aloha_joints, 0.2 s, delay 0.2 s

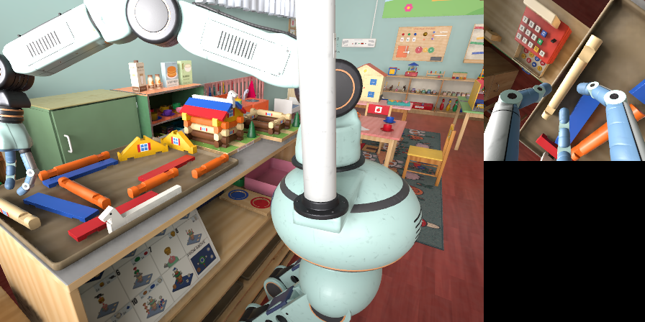R joints -34 56 51 10 59 115, 537 441 894, -2 26 -96, 5 -96 -26, 47, tips 0 -31 147, 27 16 147, -27 16 146. Torso joints 265. Base. Camera -201 616 1197, 49 -78 -40, -84 -54 1
[-0.589, 0.984, 0.884, 0.179, 1.027, 2.009, 0.33, 0.000, -0.031, 0.147, 0.027, 0.016, 0.147, -0.027, 0.016, 0.146, 0.265, 0.000, 0.000, 0.000]

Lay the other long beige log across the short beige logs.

[-0.588, 1.005, 0.895, 0.186, 0.991, 1.997, 0.33, 0.000, -0.031, 0.147, 0.027, 0.016, 0.147, -0.027, 0.016, 0.146, 0.265, 0.000, 0.000, 0.000]
